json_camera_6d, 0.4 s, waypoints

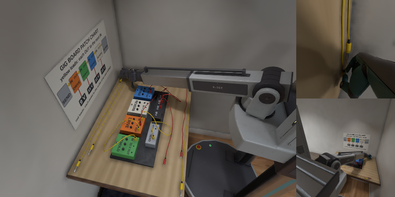R -173 -199 1415, 19 -19 96, -98 -14 16, 0, tips 17 36 104, 19 57 103, 7 33 79, -8 29 72, -16 31 63. Base. Camera 902, -1 -69 -72
{"arm": {"position": [-0.173, -0.199, 1.415], "rotation": [-0.109, 0.971, 0.211, -0.977, -0.144, 0.160], "gripper": 0.000, "thumb": [0.017, 0.036, 0.104], "index": [0.019, 0.057, 0.103], "middle": [0.007, 0.033, 0.079], "ring": [-0.008, 0.029, 0.072], "little": [-0.016, 0.031, 0.063]}, "base": [0.000, 0.000, 0.000]}

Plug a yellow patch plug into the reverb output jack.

{"arm": {"position": [-0.173, -0.198, 1.417], "rotation": [-0.108, 0.971, 0.211, -0.977, -0.143, 0.160], "gripper": 0.000, "thumb": [0.018, 0.047, 0.097], "index": [0.021, 0.046, 0.096], "middle": [0.007, 0.031, 0.073], "ring": [-0.008, 0.028, 0.066], "little": [-0.016, 0.030, 0.059]}, "base": [0.000, 0.000, 0.000]}
